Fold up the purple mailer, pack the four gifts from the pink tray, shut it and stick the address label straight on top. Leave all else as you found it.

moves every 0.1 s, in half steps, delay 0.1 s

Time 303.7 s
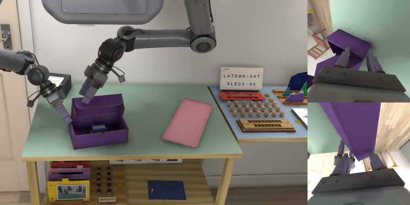C530 R448675546456586475531489406060e554611570 L432704554555581481472539588050e366614508

R507546481496498486500 L500514500
R504544483511498491500
R503544486524500497500
R503542489532500499500
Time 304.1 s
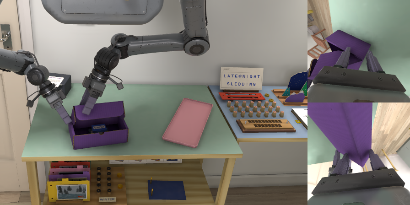C530 R448684542463591481531492405060e551613567 L431705554555582481472539588050e366614508

R503542493535500499500
R503538493533500500500e499498506
R503534493534502502500e483494522 L502514499
R502532496534502502500e463496531 L500514500
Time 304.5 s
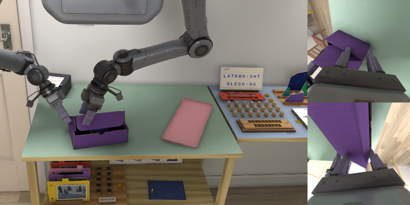C530 R449693540463593505531517406060e550613567 L431705554554582481472539588050e366614508

R504528495528502504500e453498530 L499514498
R505518492507500500500e485504502
R505510490485500495500
R505510490473500491500
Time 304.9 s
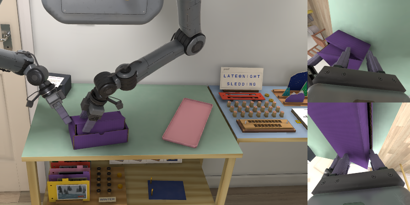C530 R450696538463592514530526408061e545613570 L431705554555582481472539588050e366614508

R505512490470500490500
R506512491471500492500
R505514492473500491500
R504518495472500489500
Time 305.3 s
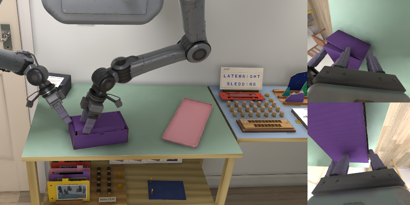C530 R450699537470595493531503405060e549617559 L431705554555582481472539588050e365614508

R503516498473500491500
R503510498482500495500
R503506498
hold
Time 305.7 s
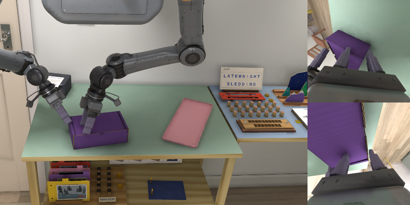C530 R450700537473595482531490405060e546619557 L431705554555582481472539588050e365614508

hold
R503498498 L496506500
R504488500 L493498504503498505480
R506470506501500502500 L488486515507498503500
R504454518503500505460 L486476523512500500500
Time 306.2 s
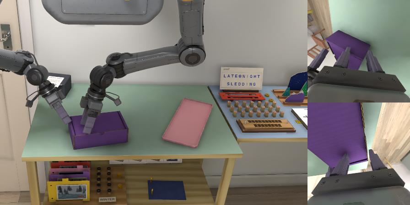C530 R451698537474595482531490405060e547619557 L430704554554582482471538588050e364613507

R512452538510498508460 L491482534521500496500
R520456558516498514460 L499494543529498494500
R527460573520500516500 L506500551532498491500
R528462579522500519500 L505504553534498490500
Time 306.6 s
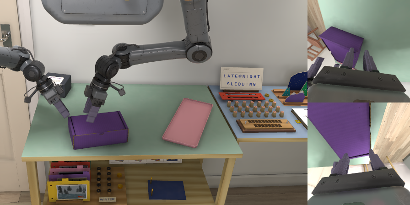C530 R454688547466594490532501405053e558613562 L429701562557582497471523593030e362612503

R528464579523500521470 L504506554534498490500
R526468571521500518500e564454519 L504506552534498490500
R519476552516500514500 L505504553535498492500
R510486534510500508500 L501502554536498494500
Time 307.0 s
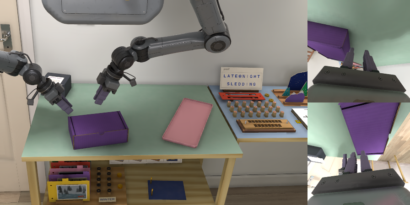C530 R460681562455589503531519407016e569606565 L430702573562577516471503596030e363612501

R504494514505500504500 L496502547535498495500
R500498504 L490500544535500499500
L478498540534500505500
L469496534532500510500
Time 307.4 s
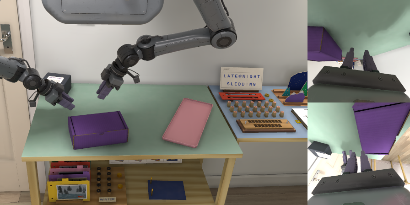C530 R461679566451587507530524408016e573603566 L429702584564568536471478593030e364613500

L461496529533502515500
L459494528531502516500
L457494529531500516500
L457494529532500518500
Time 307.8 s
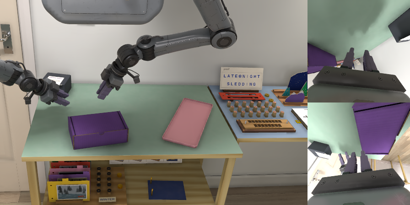C530 R461679566451587507530524408016e573603566 L420701592557562553476450584030e362612497

L458494527532502518500
L458492527532502518500
L458492527532500518500
L458494527531500519500
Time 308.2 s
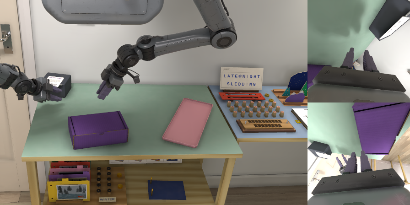C530 R461679566451587507530524408016e573603566 L410699598550555567486429569030e362611495

L459492528530502517500
L459490528531502516500
L461492524531500516500
L466494521528500515500
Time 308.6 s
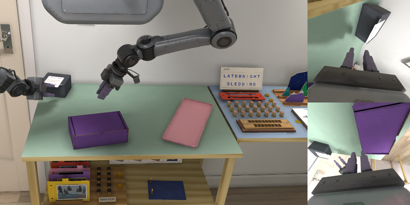C530 R461679566451587507530524408016e573603566 L401697604544544578497413550030e362611496

L474494519521500511500
L481494512513500506500
L492498505507500503500
L498500501
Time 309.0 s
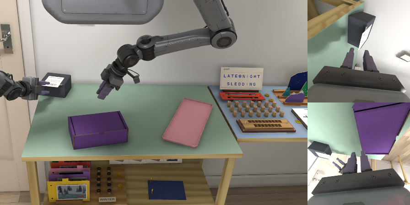C530 R461679566451587507530524408016e573603566 L396696607542535584503407537030e363612498

hold
hold
L500502504
L500504512
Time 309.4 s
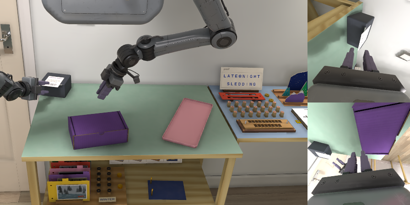C530 R461679566451587507530524408016e573603566 L396696608541535584503407537030e364612498

L502506522
L505510530
L505510535
L504506533
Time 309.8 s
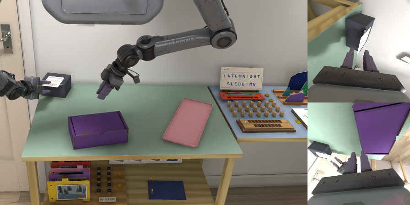C530 R461679566451587507530524408016e573603566 L396698614542535584503407537030e366614504

L502504529
L502500525500500500470
L502496518
L499494510
